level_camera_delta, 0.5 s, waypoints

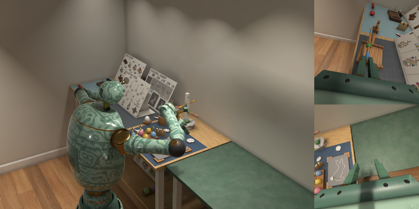R 167 1056 1854, 52 79 32, 52 1 -86, 46. L -442 1289 2687, -36 60 72, 88 -3 47, 9. Base. Camera 1368, 0 43 90, 100 0 0

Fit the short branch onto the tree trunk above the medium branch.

R500500500 L596328501511460491491 B500500500
